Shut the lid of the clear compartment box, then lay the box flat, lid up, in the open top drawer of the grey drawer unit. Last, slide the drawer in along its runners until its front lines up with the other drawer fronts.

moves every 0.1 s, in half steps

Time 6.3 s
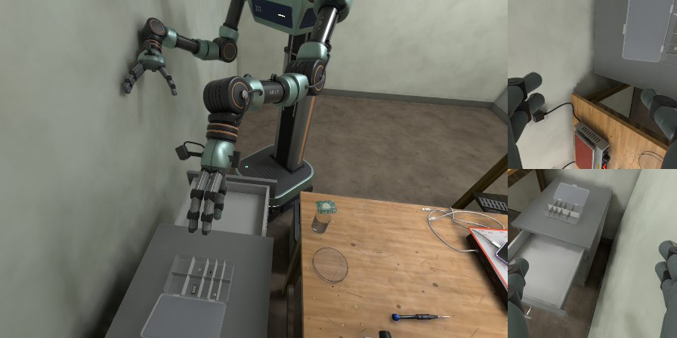C545 R419597438507553415403484482126t500425646i512574647m488574647e474594533 L484598310487569429512572568100t500559645i512442647m488442647e543572412

R502534502e498536498 L500532504e494534498
R500536502e498538498 L500536504e494534500
R500536502e496538498 L502536502e496534498
R500538502e496538498 L502536502e496536498
R500536502e498538498 L502534502e496536498
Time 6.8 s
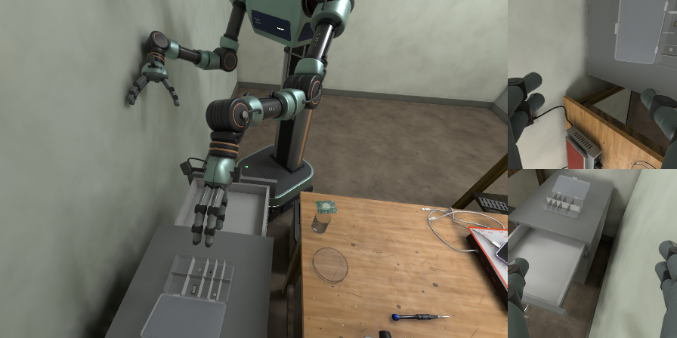C545 R419607438507553415403484482126t500425646i512574647m488574647e474604533 L485608310487569429512572568100t500559645i512442647m488442647e543583412

R502540502e498540500 L500538504e494538500
R502540504e498540500 L500538504e494538500
R500536504e498538500 L500536504e496536500
R500536502e496538498 L502534502e496536498
R500538502e498538498 L502536502e496536498
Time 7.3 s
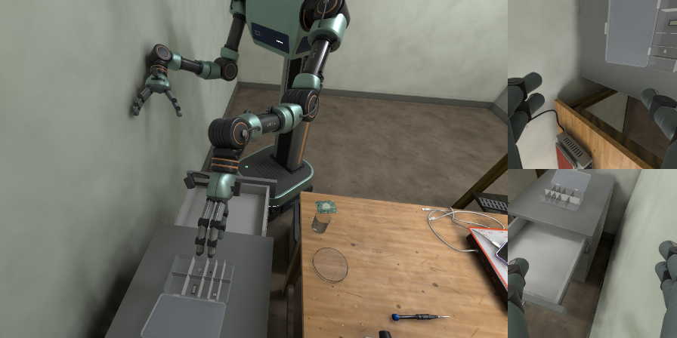C545 R419617438507553415403484482126t500425646i512574647m488574647e474615533 L484618311487569429512572568100t500559645i512442647m488442647e543594412

R500538502e498538500 L502536502e496536498
R500536502e498538498 L500536504e494536500
R500536502e498538498 L500536504e494536500
R502538502e498538500 L500536502e496536500
R502538504e498540500 L502538502e496536498
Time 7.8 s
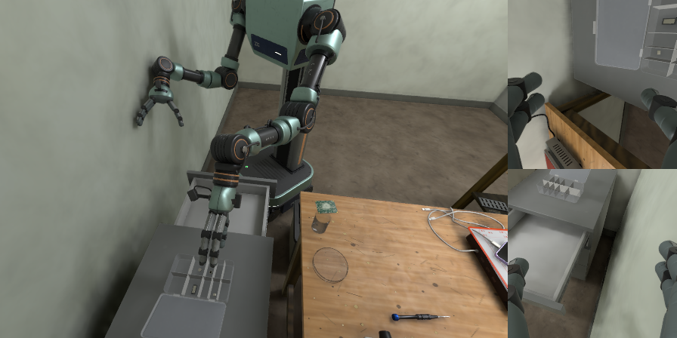C545 R419629438507553415403484482126t500425646i512574647m488574647e474626533 L484630310487569429512572568100t500559645i512442647m488442647e543605412

R500536502e498538500 L502534502e496536498
R500536502e498538498 L500534504e496536498
R500538502e498540500 L500536504e496536500
R500536502e498538500 L500536502e496536500
R500536502e498538500 L502534502e496536498
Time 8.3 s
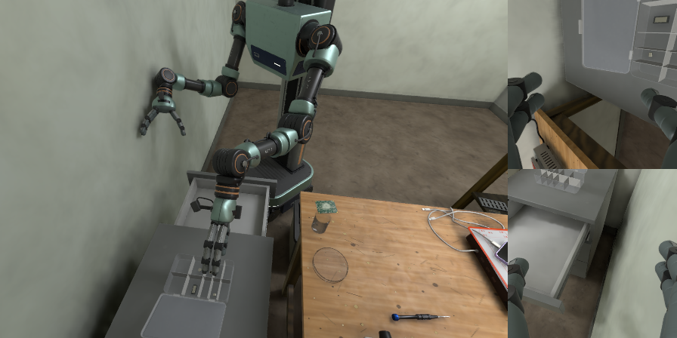C545 R419640438507552415403484482126t500425646i512574647m488574647e474637533 L484641311487569429512572568100t500559645i512442647m488442647e543615412

R502536502e498538498 L502534502e496536498
R502536502e498540500 L500536502e496536498
R500536502e498538500 L500534502e496536498
R500532502e496538498 L500530504e496536498
R500528504e496538498 L502526504e496536498
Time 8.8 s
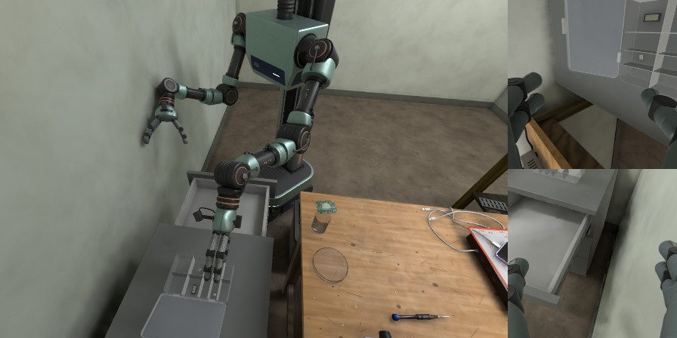C545 R419650438507553415403484482126t500425646i512574647m488574647e474648533 L484651311487569429512572568100t500559645i512442647m488442647e543626412

R500520502e496530498 L502520502e496528498
R500514502e498520498 L502514502e496516498
R502508502e498508500 L500506502e496506500
hold
R500500502
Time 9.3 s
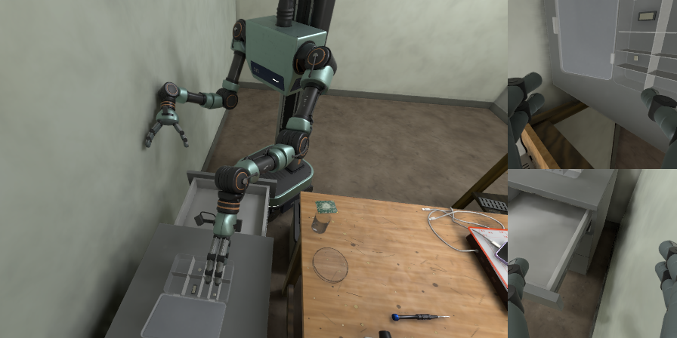C545 R420654438507552415403484482126t500425646i512574647m488574647e474653532 L485655310487569429512572568100t500559645i512442647m488442647e543631412

hold
hold
L502500502
L504508500
L508518496500498500500
L510528494
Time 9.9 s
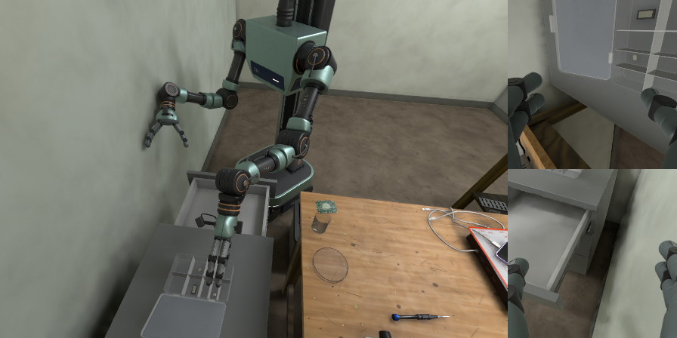C545 R419654438507553415403484482126t500425646i512574647m488574647e474653532 L485658310488569429512572568100t500559645i512442647m488442647e543631412

L512536491
L508538496
L504538500
L500534504500498500500
L498530510500496500500
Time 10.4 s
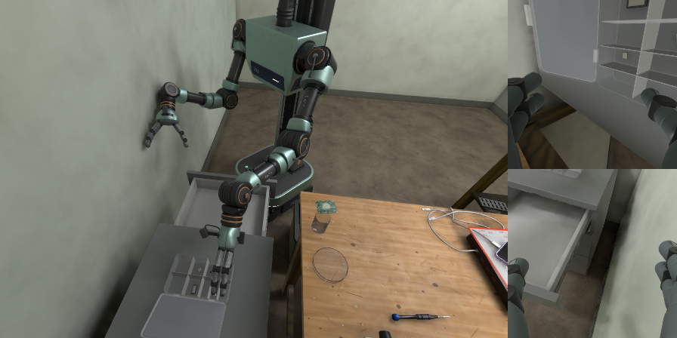C545 R419654438507553415403484482126t500425646i512574647m488574647e474653532 L487668308488569429511572568100t500559645i512442647m488442647e543632412

L491520522500490500500
L486512537502484500500
L482502547502478500500
L479500553502474500500
L479498553500472500500
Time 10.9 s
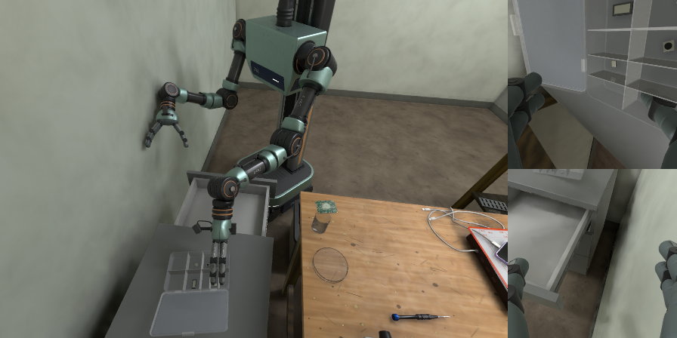C545 R419654438507553415403484482126t500425646i512574647m488574647e474653532 L483672318500571429500571571100t500559646i512442647m488442647e537635418

L479496553500470500500
L477496553502470500500
L479498553502472500500
L479498553502472500500
L477498553502472500500
